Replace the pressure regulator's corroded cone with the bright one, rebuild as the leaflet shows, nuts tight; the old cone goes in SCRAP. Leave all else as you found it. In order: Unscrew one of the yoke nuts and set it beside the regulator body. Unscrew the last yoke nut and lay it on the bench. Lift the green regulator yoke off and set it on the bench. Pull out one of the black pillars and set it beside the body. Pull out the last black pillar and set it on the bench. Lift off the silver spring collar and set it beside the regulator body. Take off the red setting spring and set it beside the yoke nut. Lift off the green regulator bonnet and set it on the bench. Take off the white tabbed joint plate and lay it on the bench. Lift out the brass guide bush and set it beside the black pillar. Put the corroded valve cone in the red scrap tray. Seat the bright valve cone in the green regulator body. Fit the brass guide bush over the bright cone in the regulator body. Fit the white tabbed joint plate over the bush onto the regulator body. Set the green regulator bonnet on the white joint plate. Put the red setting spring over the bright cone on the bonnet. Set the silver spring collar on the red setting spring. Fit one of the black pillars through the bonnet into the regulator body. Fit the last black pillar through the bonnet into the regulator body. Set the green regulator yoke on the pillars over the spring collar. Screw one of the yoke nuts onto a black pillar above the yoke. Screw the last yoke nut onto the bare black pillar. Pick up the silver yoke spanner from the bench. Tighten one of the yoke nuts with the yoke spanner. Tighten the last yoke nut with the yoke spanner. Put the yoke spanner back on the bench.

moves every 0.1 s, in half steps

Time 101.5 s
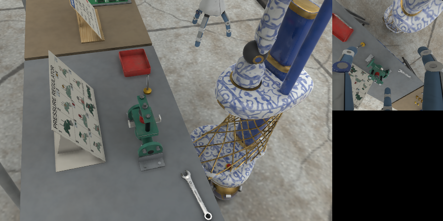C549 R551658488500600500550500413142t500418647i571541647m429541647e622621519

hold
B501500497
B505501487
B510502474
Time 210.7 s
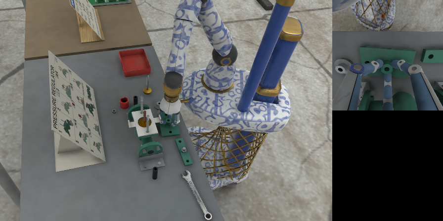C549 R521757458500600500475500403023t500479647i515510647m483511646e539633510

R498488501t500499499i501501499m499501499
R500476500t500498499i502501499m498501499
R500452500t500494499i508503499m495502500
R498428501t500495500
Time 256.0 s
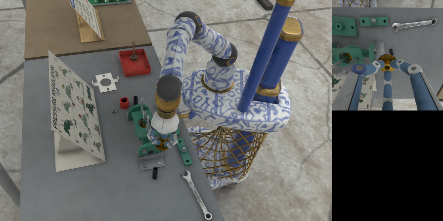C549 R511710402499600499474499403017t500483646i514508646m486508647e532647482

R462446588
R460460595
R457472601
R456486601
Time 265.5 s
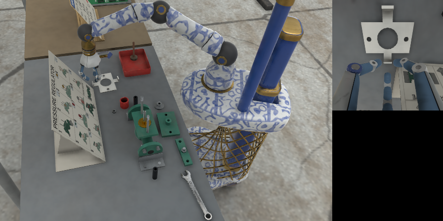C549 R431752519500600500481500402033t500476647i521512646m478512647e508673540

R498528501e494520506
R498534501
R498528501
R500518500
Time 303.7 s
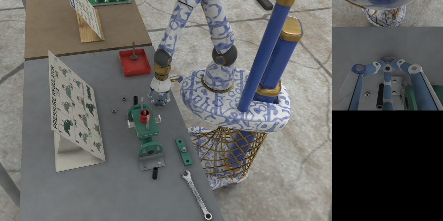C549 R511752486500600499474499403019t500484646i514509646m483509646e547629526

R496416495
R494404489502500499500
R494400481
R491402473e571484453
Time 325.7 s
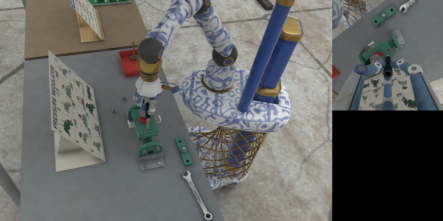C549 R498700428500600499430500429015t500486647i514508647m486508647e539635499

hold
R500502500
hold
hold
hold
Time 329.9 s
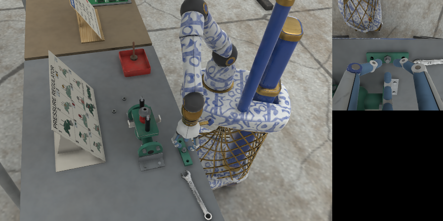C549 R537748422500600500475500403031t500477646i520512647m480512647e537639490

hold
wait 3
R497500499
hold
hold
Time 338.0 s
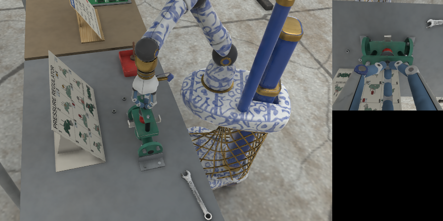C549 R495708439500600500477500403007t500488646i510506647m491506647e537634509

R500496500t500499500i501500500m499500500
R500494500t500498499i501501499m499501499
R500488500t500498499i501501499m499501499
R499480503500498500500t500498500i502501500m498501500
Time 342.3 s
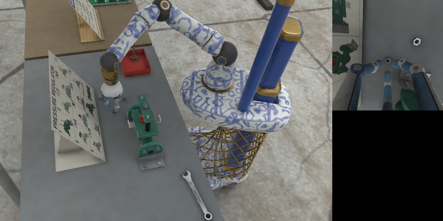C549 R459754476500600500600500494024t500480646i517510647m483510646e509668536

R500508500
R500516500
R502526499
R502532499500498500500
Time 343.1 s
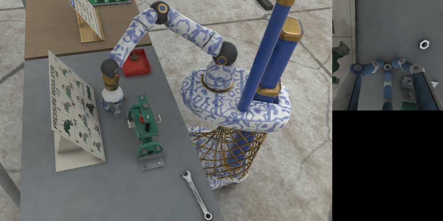C549 R459762476500600500600500495024t500480646i517510647m483510646e507671536

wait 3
R500502500t500505500i496497500m504498500
R500504500
Rt500505500m504498500
R500502500t500505500i496498500m504497500
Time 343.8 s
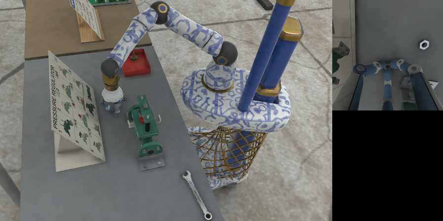C549 R459762476500600500600500495016t500485647i514508646m486509647e507671536

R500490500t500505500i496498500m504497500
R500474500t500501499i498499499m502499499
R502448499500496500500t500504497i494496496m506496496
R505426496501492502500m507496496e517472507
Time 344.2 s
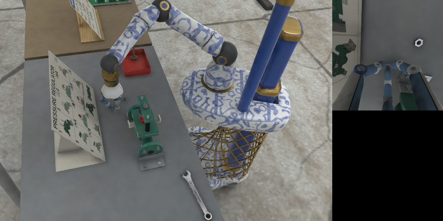C549 R459754476500600500600500497013t500486646i513507646m487508647e509668536

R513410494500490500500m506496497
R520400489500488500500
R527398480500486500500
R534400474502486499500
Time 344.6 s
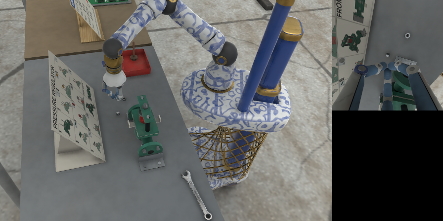C549 R464733473499600499600501506004t500490645i508504644m492505644e514659536

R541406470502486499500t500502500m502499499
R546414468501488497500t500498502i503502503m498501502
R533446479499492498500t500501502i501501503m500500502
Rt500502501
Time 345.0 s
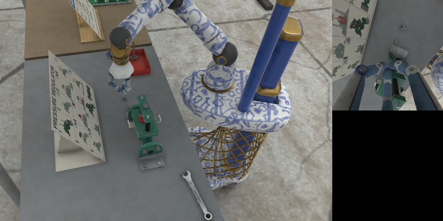C549 R471718467499600500599501513005t500490646i510506646m491505646e520651533

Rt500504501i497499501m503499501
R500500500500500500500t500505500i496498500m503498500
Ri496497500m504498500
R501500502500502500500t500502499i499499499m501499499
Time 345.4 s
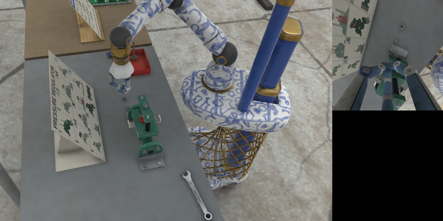C549 R471718467499600499599501513000t500493647i508505648m493505647e520651533

R499502503499506498500t500505498i495497497m506496497
R499506504499514498500i494497497
R502508506499522496500t500505498
R503510509499526496500
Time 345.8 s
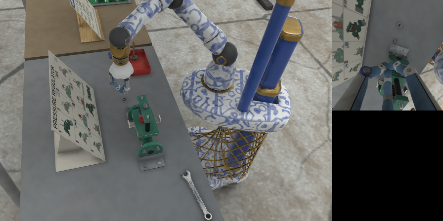C549 R471720468501600499600499501000t500494647i507505647m494504647e520651533

R502512512500528494500
R501514510500530494500
R501514510498530494500
R501512510498530494500
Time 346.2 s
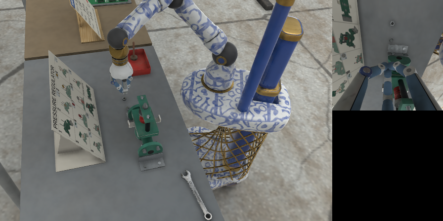C549 R472723470505600497598494479000t500494647i507505647m494504647e521650534

R501510510498530494500
R501512510500532494500
R502512512500532494500i495496497
R503512509498530494500m505497497
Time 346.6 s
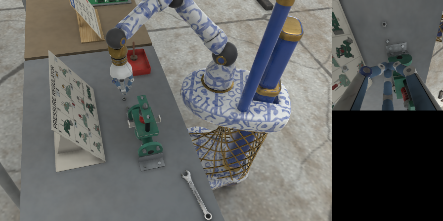C549 R472725473509600495590490457000t500493647i507504647m494504647e521650535

R501512510499528496500
R501512510499528496500i495497497e501504510
R501512510498530494500
R502512512500532494500
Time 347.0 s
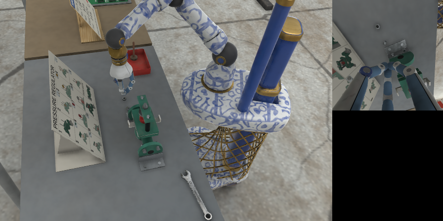C549 R473728475511599492578487439000t500494647i507504647m494504647e522650537

R504512511500530494500
R503512509498530494500t500504497
R501512510498530494500
R502514512498530494500
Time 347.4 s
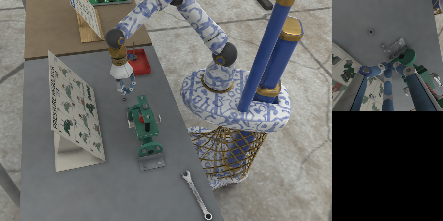C549 R473731477513599489562483423000t500493647i507504647m494504647e523650538

R501514510498530494500t500504498
R503512509500530494500
R501512510500530494500
R501512510498528494500
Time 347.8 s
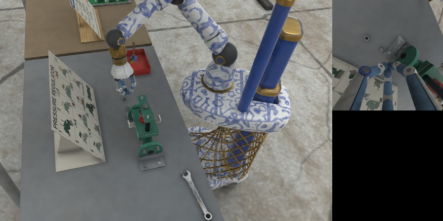C549 R474734479514598485542480411000t500493647i507504647m494504647e524649539

R502512512499526496500
R503510508499522496500
R503510501499514498500
R505524496500508500500
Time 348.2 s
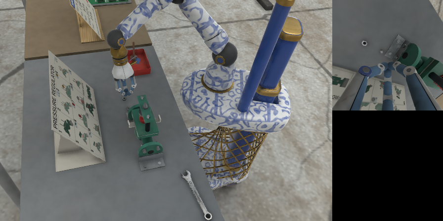C549 R474736480514597483529479407000t500493647i507504647m494504647e525649540

R509544491
R511562484500500500500t500504498e477524499
R512570479m504498497
R511560484
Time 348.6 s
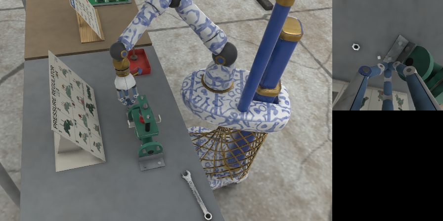C549 R476750476514597483529479406000t500493647i507504647m493504647e520653540

R509540489
R504520494
R501508497
hold
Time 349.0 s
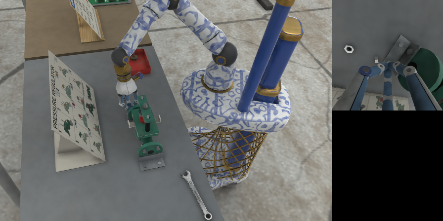C549 R477754475514598483529479406000t500493647i507504647m493504646e518655539

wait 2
R502506506
R503512509
R502516506
R501516502
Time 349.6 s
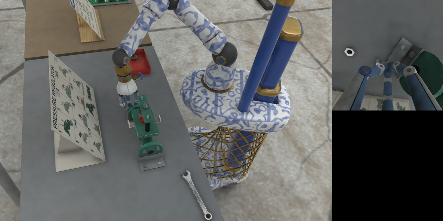C549 R478756476514598483529479406000t500493647i507504647m493504646e518655539

R500514500
R498510501
R496508501
R495506504m505497498
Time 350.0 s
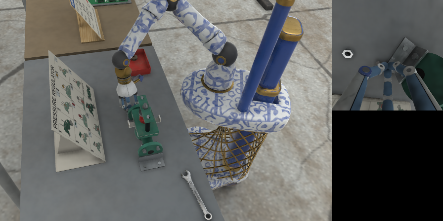C549 R477759476514598483529479406000t500493647i507504647m493504646e517657539

R494502506
R492500509
R492500507
R492500507
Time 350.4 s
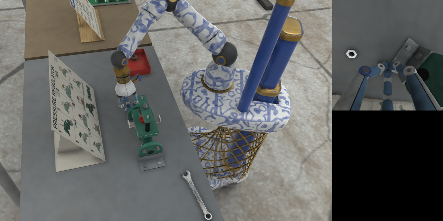C549 R476759478514598483529479406000t500493647i507504647m493504647e517658540

R492498507
R492496507
R493492504
R495490504
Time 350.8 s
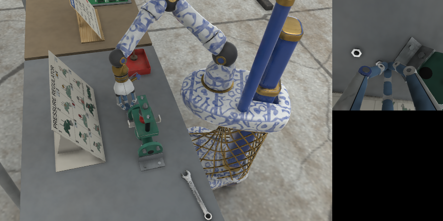C549 R474758479514598483529479406000t500493647i507504647m493504647e517658540

R497492503503498501500
R499494503506498504500
R497494503509496508500
R497492505509496509500
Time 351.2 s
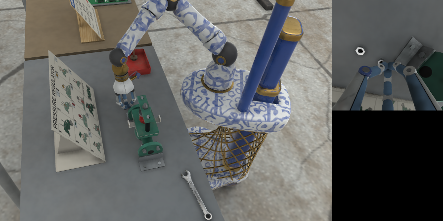C549 R473757480511598487531484406000t500493647i507504647m493504647e518656539

R497490505509496509500
R497490505511496509500
R497490505512496511500
R497492505512496511500
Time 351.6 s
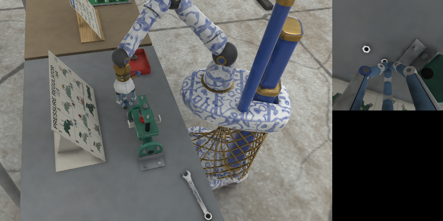C549 R472755481504600495535494406000t500493647i507504647m493504647e520651535

R497492505509496508500
R497494503506496504500
R498498501503498503500
hold
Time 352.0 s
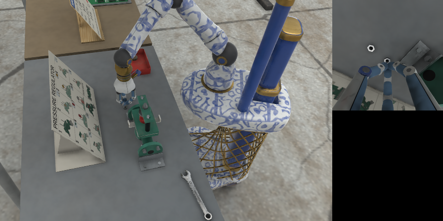C549 R472754482500600500537500407000t500493647i507504647m493504647e521649533

hold
hold
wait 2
R500498500500496500500t500503498
R500498500500492500500t500499499i499500499m501500499
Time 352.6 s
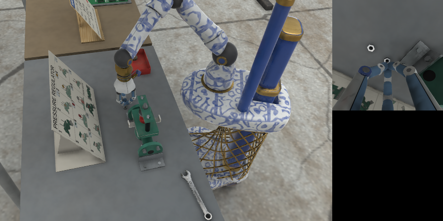C549 R472754482500600500538500407000t500493647i507504647m493504647e521649532

R500500500500484500500t500491500i506504500m494504500
R498500501500478500500t500487500i510506500m489507500
R498500501500472500500t500488500i510506500
R500500500500466500500m493504500
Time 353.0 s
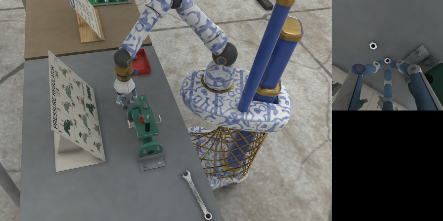C549 R471754482500600500552500414020t500481647i514509646m485509647e521650534

R500502500500464500500t500498500
R500502500500466500500m499500500
R501500502500470500500
R500500500501474502500t500501500i500499500e496510512
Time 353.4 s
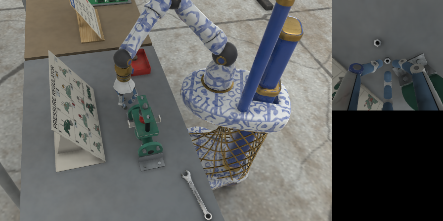C549 R471754482500600500571500430026t500479647i518511647m483511647e520652536

R500500500501482502500
R500502500500488500500
R500500500
hold
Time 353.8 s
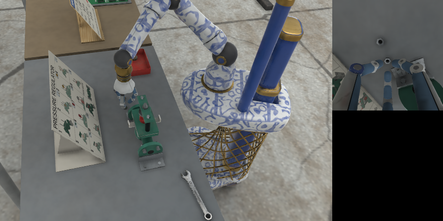C549 R471754482500600500578500437025t500480646i518510646m482510647e519654537

hold
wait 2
R500508500
R500516500
R500526500
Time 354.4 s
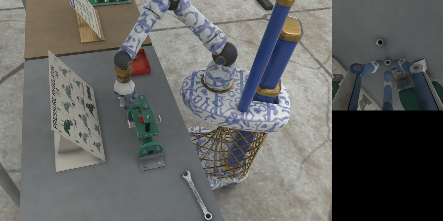C549 R471757482500600500578500437025t500480646i518510646m482510647e518654537

R502534499
R500530500
R500518500
R500508500
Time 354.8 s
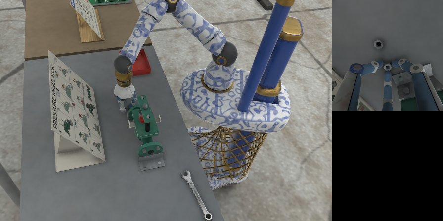C549 R471762482500600500578500437024t500480646i517510646m482510647e516657536

hold
Ri500501500
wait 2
Rt500505500i496498500m504497500
R500504500
Rm504497500
Rt500505500i496498500m504498500
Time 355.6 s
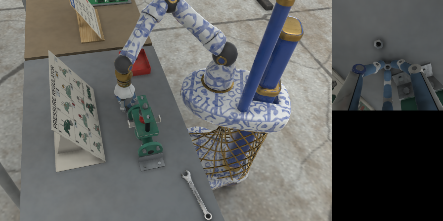C549 R471762482500600500578500437017t500484646i514508646m486508647e516657536

Ri496498500m504498500
Rt500501500i498499500m501500500
Rt500502499i496498498m504497498
Rt500504497i494497496m507496496
R501498502
R501486502i495497497
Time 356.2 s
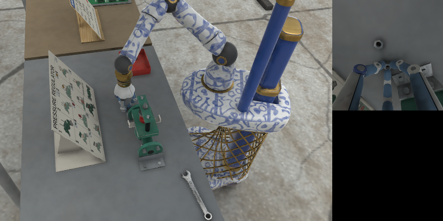C549 R471762482500600500578500437013t500486646i512507646m487507646e516657536

R500462500m506497497
R500436500
R500424500
R500426500
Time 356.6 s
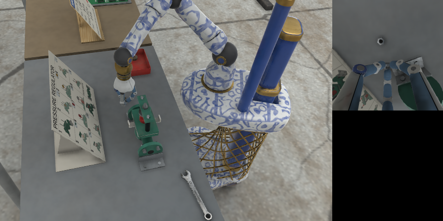C549 R471750482500600500578500437013t500486646i513507646m487507646e521651537

R500438500
R502454499502494499500
R504460494502486499500
R507452489500478500500
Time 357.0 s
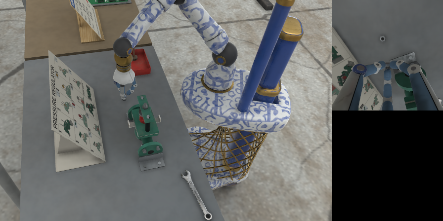C549 R472739482500600500581500441013t500486646i513507646m487507646e525647537

R513440481500470500500e511488503
R520436472500464500500
R524436465500462500500
R527436460500462500500
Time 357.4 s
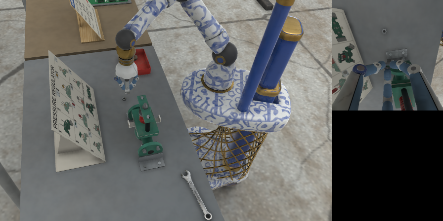C549 R476725476499600500593500463013t500486646i513507646m487507646e528644536

R530438456502462499500
R531442454501462497500
R532442451499462498500
R532444451500462500500
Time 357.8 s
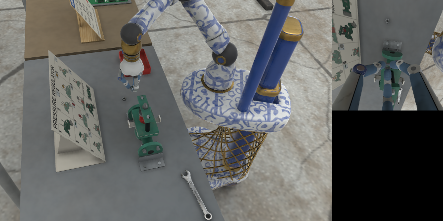C549 R482712466500600500600500490013t500486646i513507646m487507646e530641532

R534448449500462500500
R535452446500462500500
R532460451500466500500
R529474459500472500500
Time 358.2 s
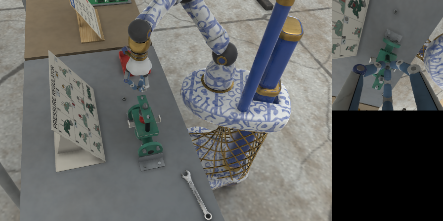C549 R489702455499600500598501517013t500486646i513507646m487507646e530640526

R520490472499480498500
R508506487
R501512497
R500508500500500500500
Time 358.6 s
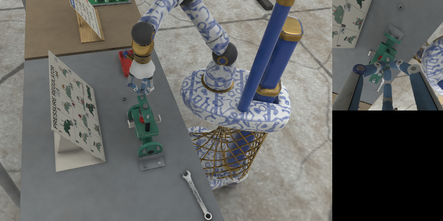C549 R492702451500600500597500526013t500486646i513507646m487507646e528641524

hold
hold
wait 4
R500502500
R501506502
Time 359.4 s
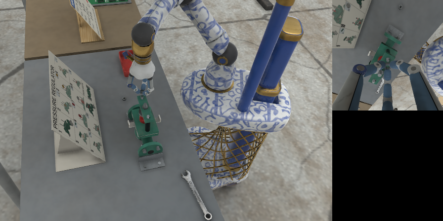C549 R492703451500600500596500526013t500486646i513507646m487507646e528641524

R499510503
R499510503
R500510500e493508504
R500510500
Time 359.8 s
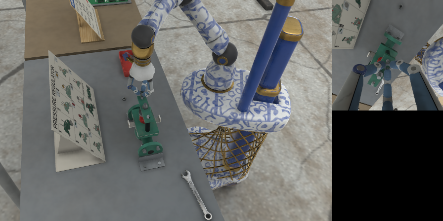C549 R492705452500600500596500526013t500486646i513507646m487507646e527642525

R500510500
R500510500
R501510502
R501510502
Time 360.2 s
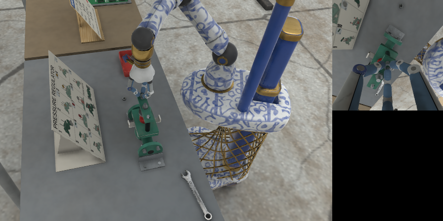C549 R492707452500600500597500526013t500486646i513507646m487507646e527642525

R500510500
R499510498m505496497
R500508500
hold
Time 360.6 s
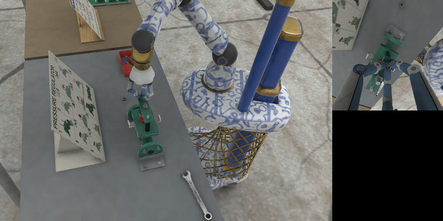C549 R492709452500600500596500526013t500486646i512507646m487507646e526643525

hold
hold
R500500500500504500500
R500500500500514500500t500503499i497498499
R500500500500552500500t500502499i498498499m504497498
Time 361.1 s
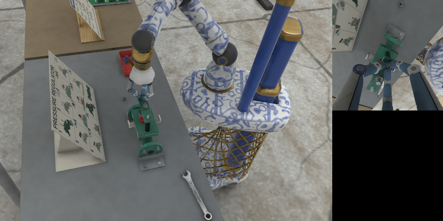C549 R492709452500600500598500522013t500486646i513507646m487507646e527642525

R500502500500592500500
R501502502500612500500i497499499m504497498
R501502502500616500500t500503499i496499499m505497498e533472479
R500502500500618500500t500504499i495498498m505496497
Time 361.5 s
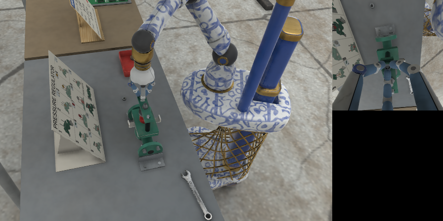C549 R492709452500600500586500450013t500485646i513506646m487507646e534636521

R499502503500618500500m506496497
R500502500500616500500
R501502502500616500500
R501502502498616501500
